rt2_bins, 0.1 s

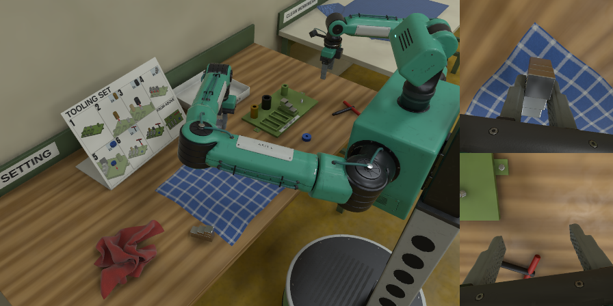R 473 -445 119, 0 -1 -100, 11 -99 1, 77. L 623 98 119, 1 1 -100, -90 -44 -1, 25. Base. Camera -62 946 1023, 43 -58 -69, -80 -60 -1

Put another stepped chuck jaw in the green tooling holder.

0 128 128 128 128 128 128 78 122 110 128 128 127 146 255 128 128 128
